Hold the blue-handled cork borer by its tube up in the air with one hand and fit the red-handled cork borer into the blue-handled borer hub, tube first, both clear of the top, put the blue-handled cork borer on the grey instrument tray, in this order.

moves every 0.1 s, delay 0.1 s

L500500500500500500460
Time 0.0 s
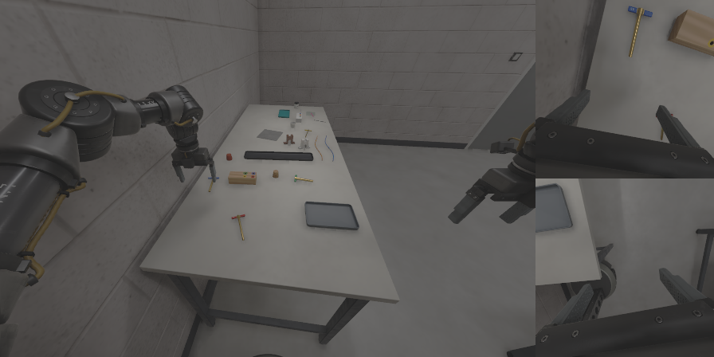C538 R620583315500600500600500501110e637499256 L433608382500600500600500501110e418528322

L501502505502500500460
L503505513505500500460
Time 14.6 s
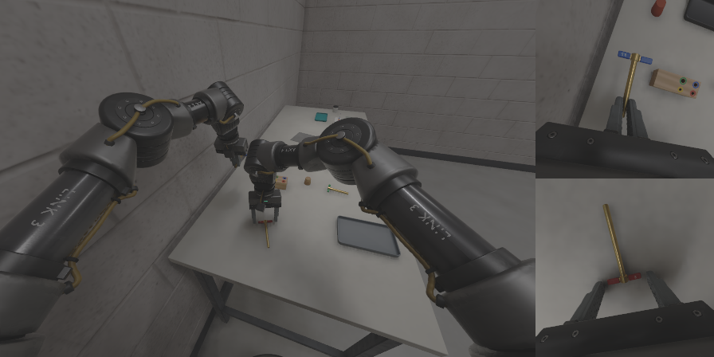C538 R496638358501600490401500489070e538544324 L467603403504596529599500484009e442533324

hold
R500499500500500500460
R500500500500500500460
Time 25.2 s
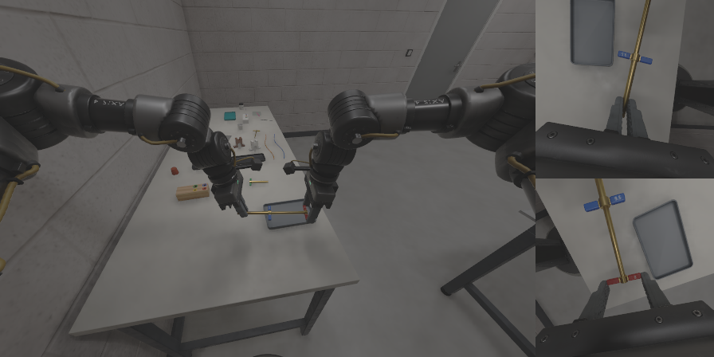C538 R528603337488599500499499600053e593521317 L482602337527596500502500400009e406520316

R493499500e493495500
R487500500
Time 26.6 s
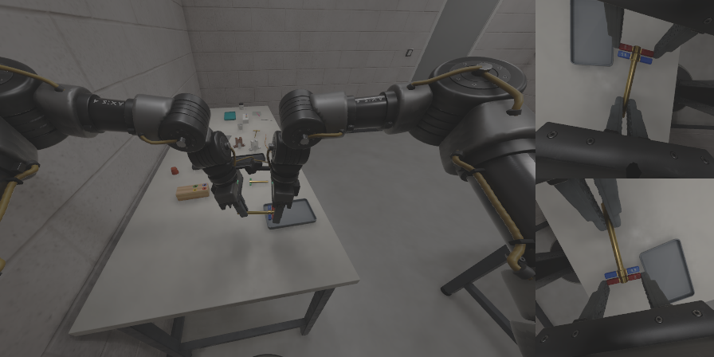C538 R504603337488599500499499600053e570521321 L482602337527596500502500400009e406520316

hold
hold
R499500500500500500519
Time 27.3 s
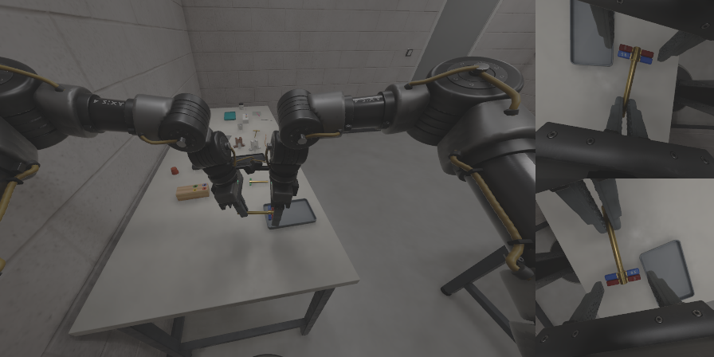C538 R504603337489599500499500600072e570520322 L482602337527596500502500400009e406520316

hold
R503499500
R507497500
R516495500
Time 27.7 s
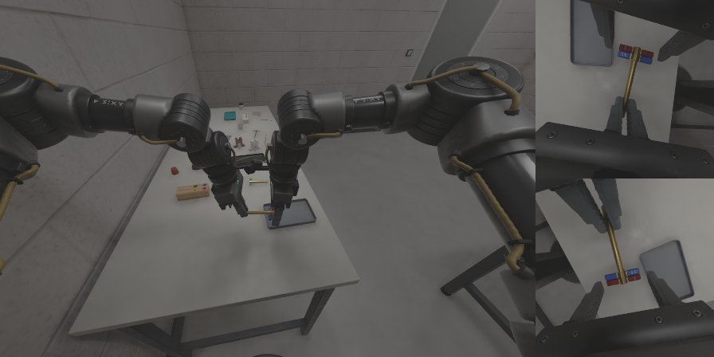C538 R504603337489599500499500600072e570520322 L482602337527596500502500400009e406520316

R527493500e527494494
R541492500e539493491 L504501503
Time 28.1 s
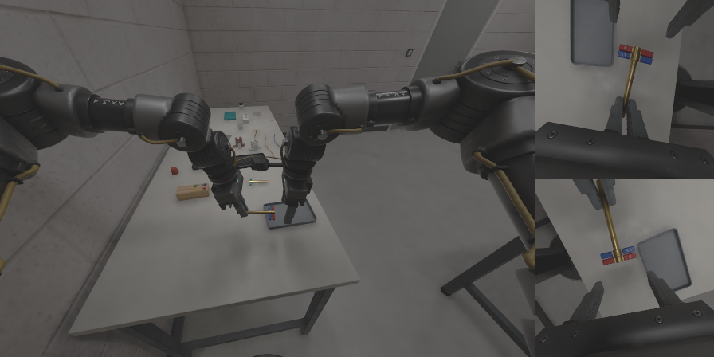C538 R517600337488599501499499600072e586518318 L483602337527596500502500400009e408520317

R560493501e550488477 L531509528500495497500e529508511
R559492501e548488474 L539512536500494497500
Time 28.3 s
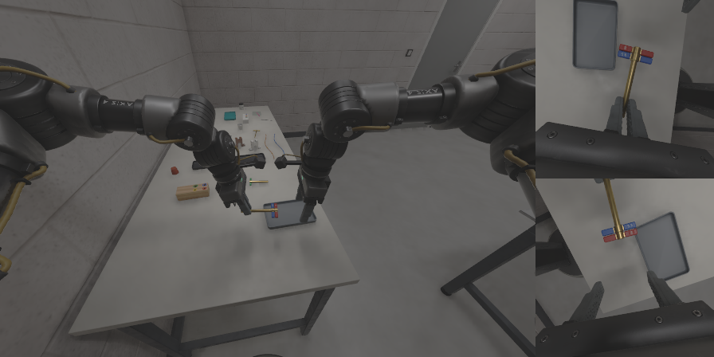C538 R529598337488599501499499600072e596516314 L487603342529596501504499400009e413521319

R558493500e547494474 L543513540501493496500
R548494500e537499479 L543514539501493496500
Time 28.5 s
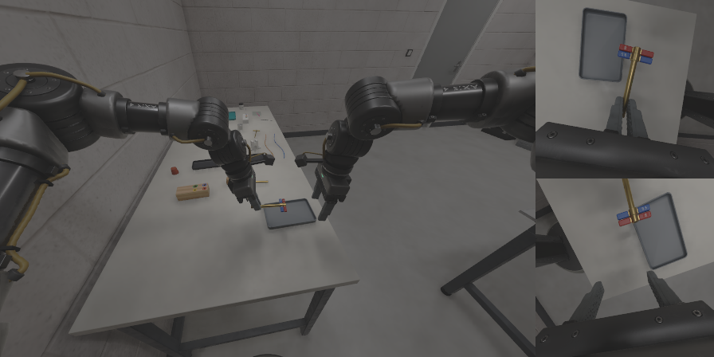C538 R538597338488599501499499600072e601514311 L493605347530595501508499400009e418523320

R534496500e525500485 L539517537501493496500
R519497500 L531523530501494497500
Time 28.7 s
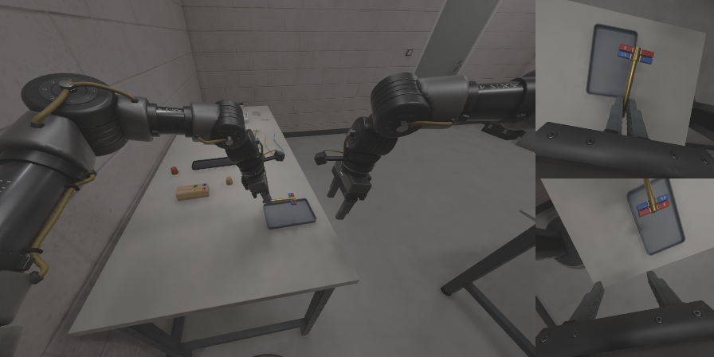C538 R549596338488599501499499600072e609514306 L502608355533595503512499401009e426527323

R507498500 L519531520
R501499500 L510531510501498499500
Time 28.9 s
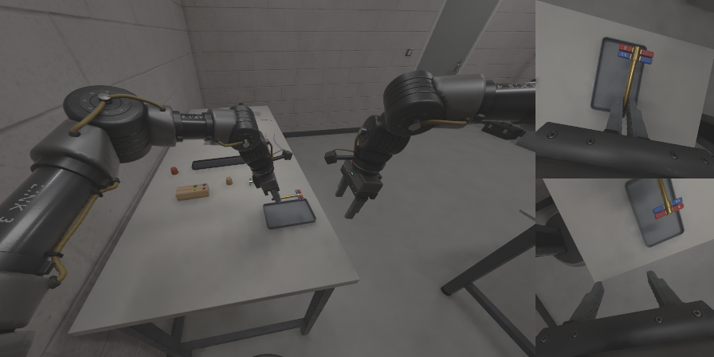C538 R554595338488599500499499600072e613514304 L510614363534594505517499401009e437534325

L503525503501499499500
L500515501
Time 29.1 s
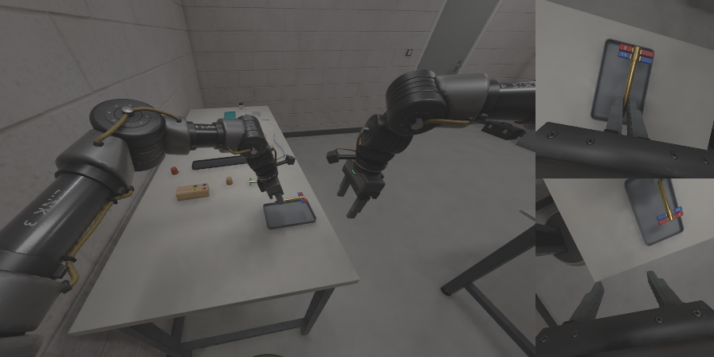C538 R554595338488599500499499600072e613514304 L512621365535594505518499402009e438538326

L499507499
hold
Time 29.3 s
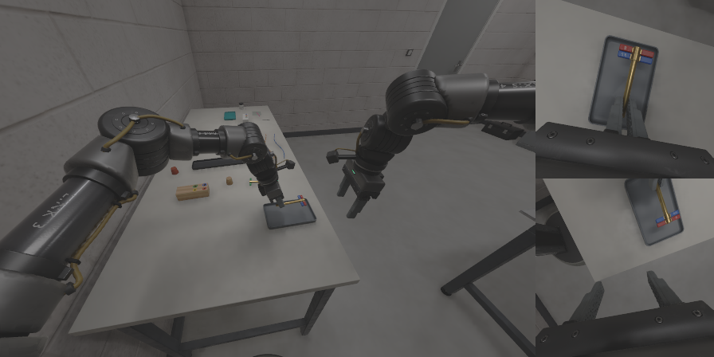C538 R554595338488599500499500600072e613514304 L512623364535593506518499402009e438539326

hold
hold
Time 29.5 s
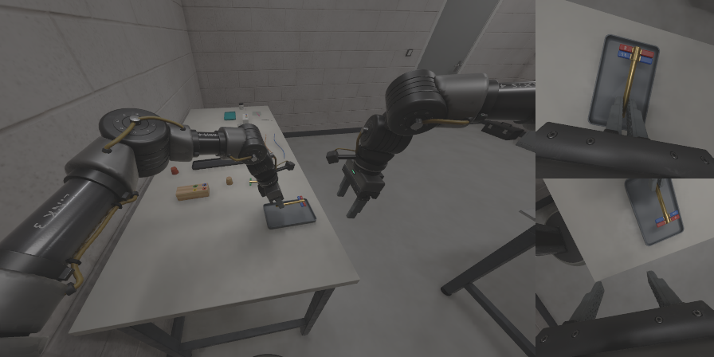C538 R554595338488599500499500600072e613514304 L512624364535593506518499402009e438540326

L500506500500500501500
R500500500 L500512500500500503500
L500521500499500504500
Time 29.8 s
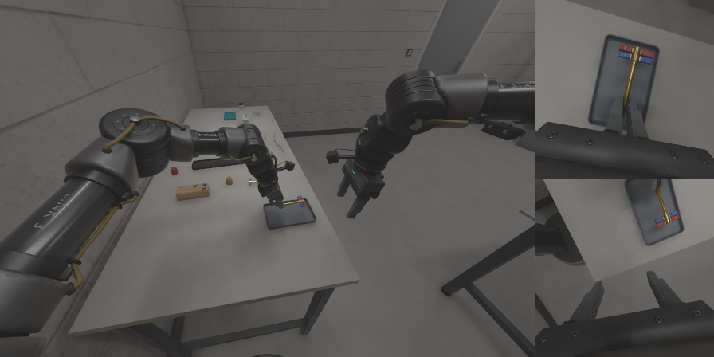C538 R554595338489599500499499600072e613514304 L512625365534594506518499402009e440541326

L499525500499499504500
L499524499
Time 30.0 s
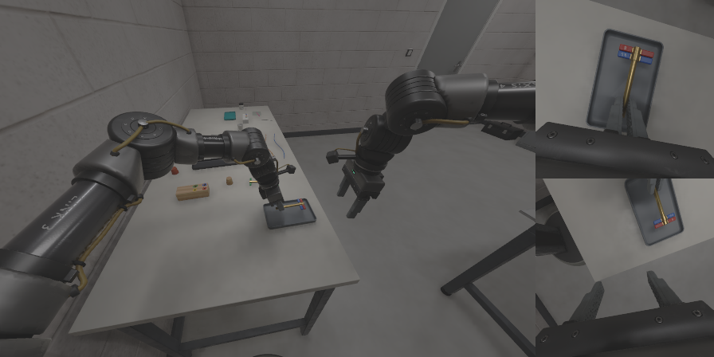C538 R554595338489599500499499600072e613514304 L512628365532595505518499402009e441542326

L499518500
L500511500
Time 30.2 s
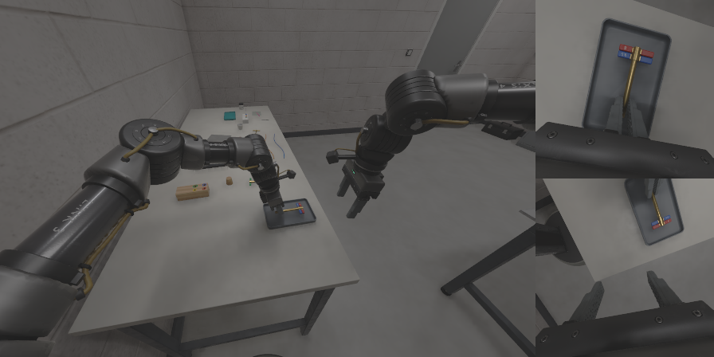C538 R554595338488599500499500600072e612514304 L511634364530595505519499402009e442546326

L500507500
L500503500
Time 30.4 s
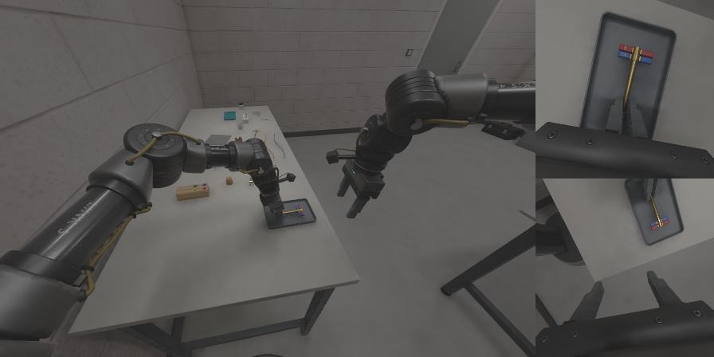C538 R554595338489599500499500600072e613514304 L511636364530595505519499402009e443547327

L500501500
hold
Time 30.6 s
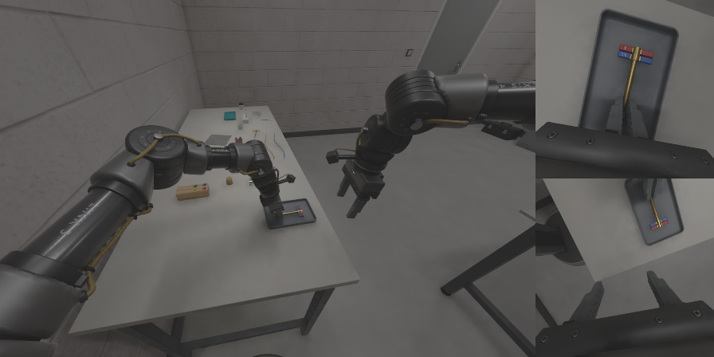C538 R554595338488599500499500600072e613514304 L511637365530595505519499402009e443548327

hold
L500500500500500501517
hold
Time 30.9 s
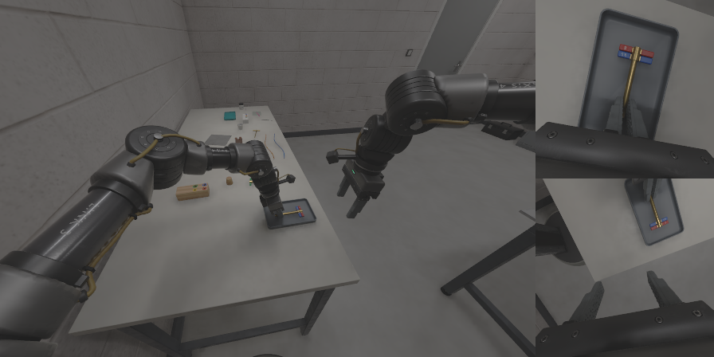C538 R554595338489599500499500600072e613514304 L511637365530595505519499402009e443548327

hold
hold
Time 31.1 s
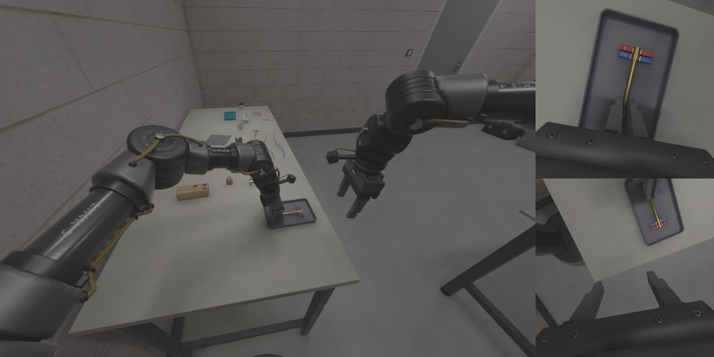C538 R554595338488599500499500600072e613514304 L511637365529596505519500402024e444548327

hold
hold
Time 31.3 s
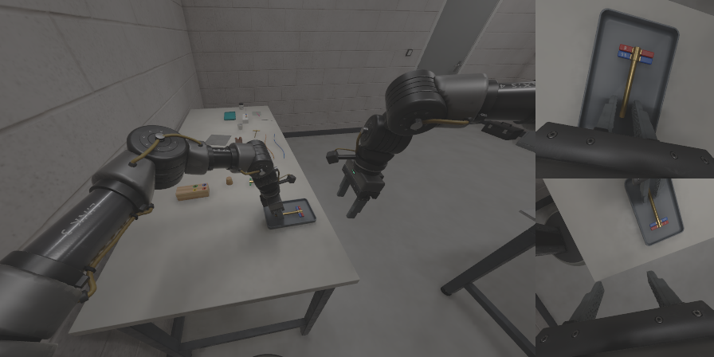C538 R554595338488599500499500600072e613514304 L511637365529596505519500402026e444548327

L500499500
L500496499
L500488500
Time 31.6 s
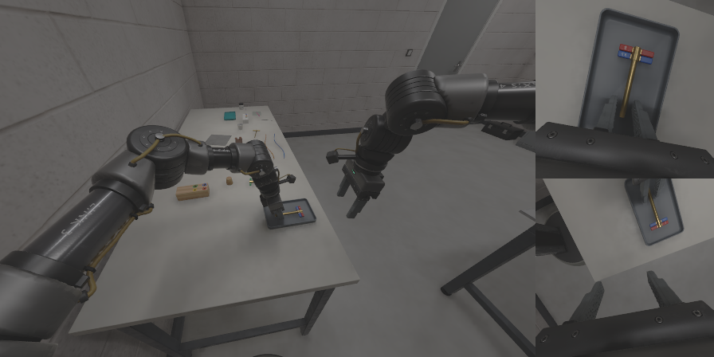C538 R554595338488599500499500600072e613514304 L511637365529596505519500402026e444548327

L499478500e498481498
L500466500
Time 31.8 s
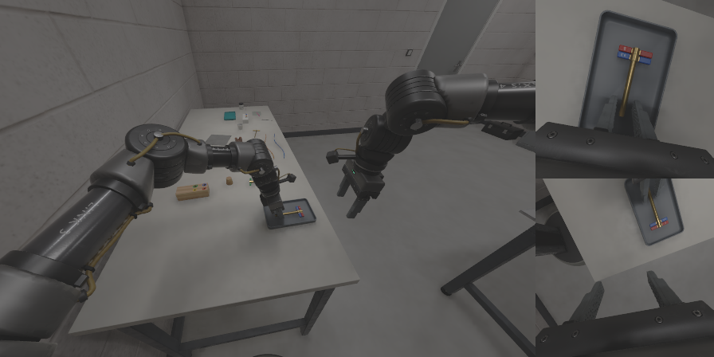C538 R554595338488599500499500600072e613514304 L511634365529596505519500402026e443545326

L500455499
L501450499
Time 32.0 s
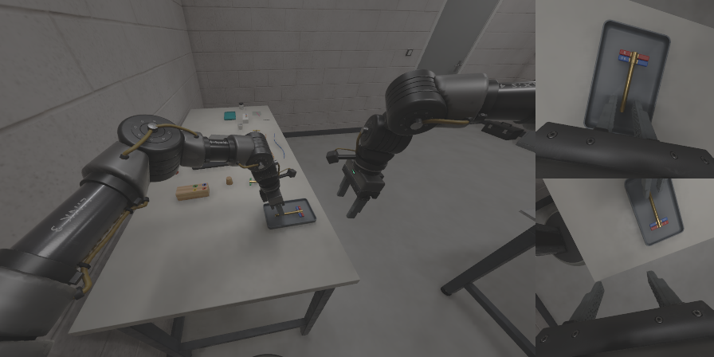C538 R554595338488599500499500600072e613514304 L511629365529596505519500402026e443541326

L500450499
L500458500
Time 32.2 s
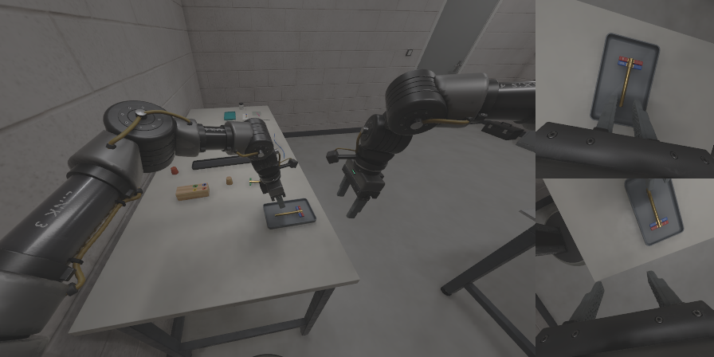C538 R554595338488599500499500600072e613514304 L512616364529596505519500402026e442532324

L500470500
L501482500
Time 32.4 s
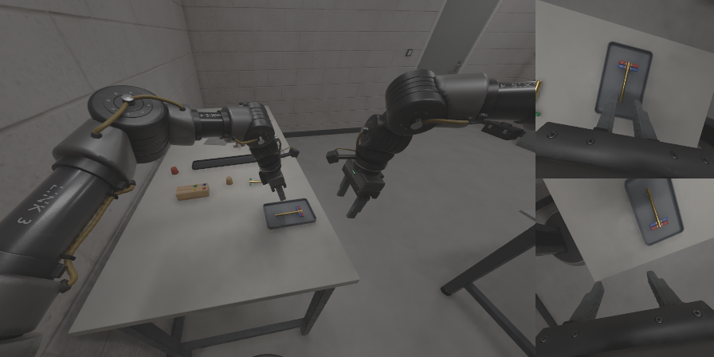C538 R554595338488599500499499600072e613514304 L511608365529596505519500402026e442528323

L500492500
hold
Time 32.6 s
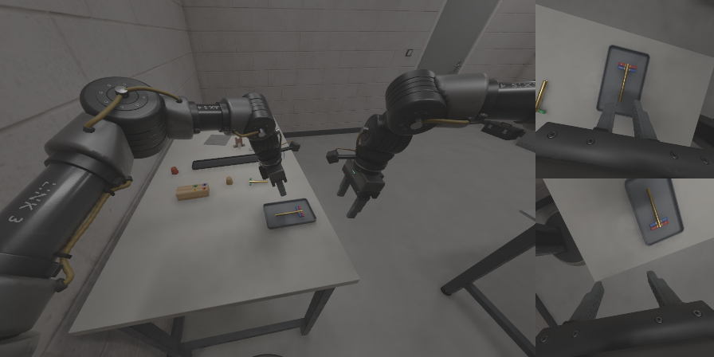C538 R554595338488599500499500600072e613514304 L512605364529596505519500402026e442527323

hold
hold
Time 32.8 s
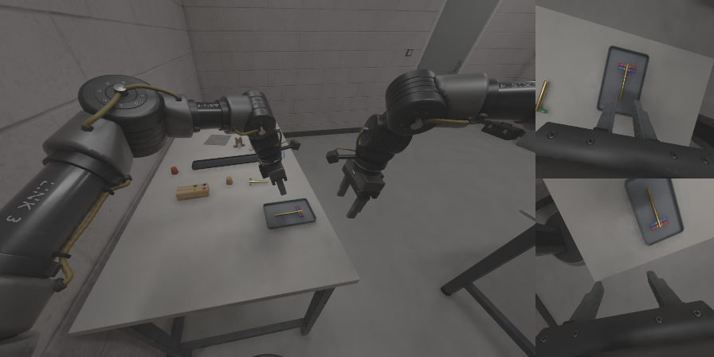C538 R554595338488599500499500600072e613514304 L512604364529596505519500402026e442527322

hold
hold
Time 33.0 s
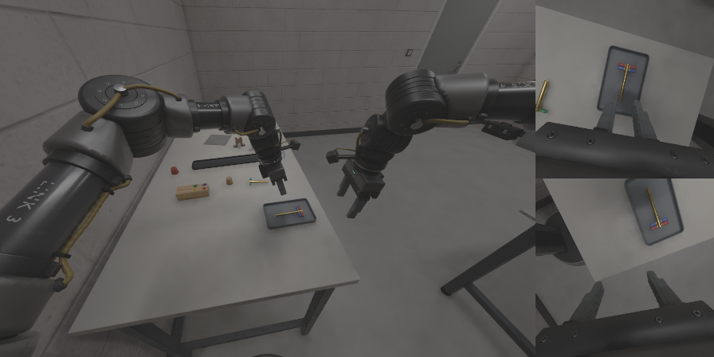C538 R554595338489599500499500600072e613514304 L511605364529596505519499402026e442527322

hold
hold
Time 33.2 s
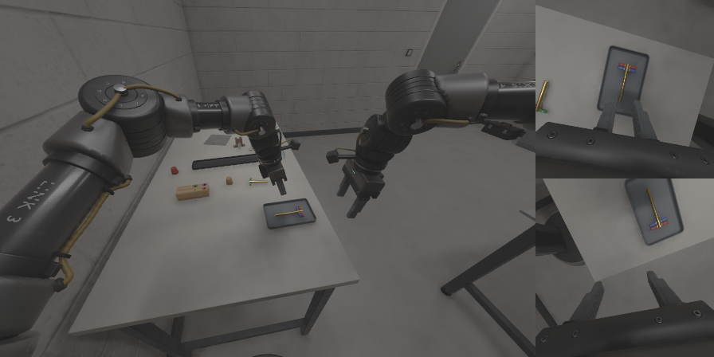C538 R554595338488599500499500600072e613514304 L511605364529596505519500402026e442527322

hold
hold
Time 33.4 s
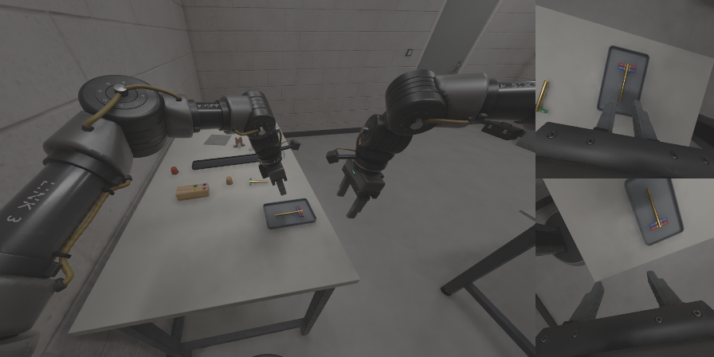C538 R554595338488599500499500600072e613514304 L511605364529596505519499402026e442527322

done
